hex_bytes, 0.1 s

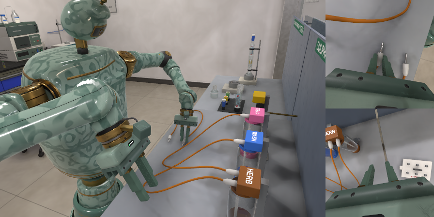R -50 348 361, 41 89 -17, -40 1 -92, 32. L 79 624 974, -12 92 -36, -94 1 34, 15. Base. Camera 643, -2 42 91, 100 5 0

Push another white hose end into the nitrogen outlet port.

800800800800800800B5F82A7E674D81C8097A3FFF800800800
